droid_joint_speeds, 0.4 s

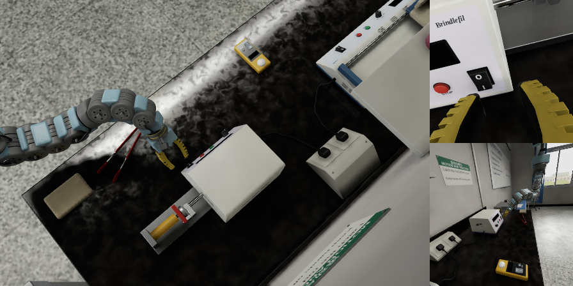R joints 19 15 -1 19 -37 -34 56, 680 -388 894, 2 -62 -78, -100 -4 0, 41. Torso joints 251. Base. Camera 512 -766 2284, 21 23 -95, 76 -65 1

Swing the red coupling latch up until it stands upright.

[0.65, -0.10, -0.54, 0.11, -0.95, 0.13, -0.59, 0.57, 0.004, 0.000, 0.001, 0.003]
